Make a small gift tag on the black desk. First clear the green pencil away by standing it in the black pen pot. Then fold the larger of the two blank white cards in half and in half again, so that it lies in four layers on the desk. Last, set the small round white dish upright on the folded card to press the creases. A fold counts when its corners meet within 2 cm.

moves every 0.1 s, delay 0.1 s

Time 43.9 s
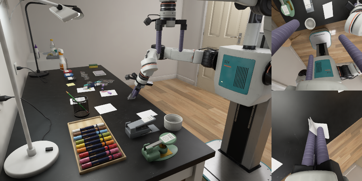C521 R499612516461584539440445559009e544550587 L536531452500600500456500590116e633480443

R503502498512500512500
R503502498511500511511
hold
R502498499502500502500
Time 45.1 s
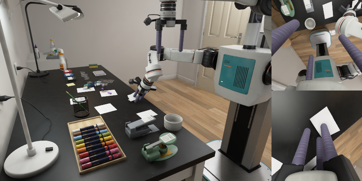C521 R504618511466587534438451561035e543555586 L535531452500600500456500590116e633480443

R507503493488500488500
R507502494488500489506
R506502495488500489500
R505501496489500489500e505515510
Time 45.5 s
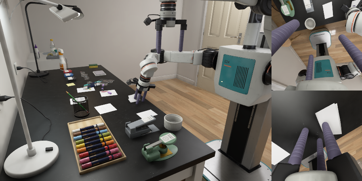C521 R507619509482597518431475568045e545561592 L535531452500600500456500590116e633480443

R504501497491500491500
R504499497494500494500
R505492496497500497500
R506485495498500498506
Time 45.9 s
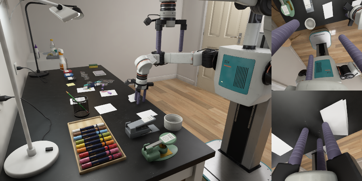C521 R508619507492599508429489570045e547564594 L535531452500600500456500590116e633480443

R505478495498500498500
R503475498498500498533
R494472507497500497500
R485472516496500496523
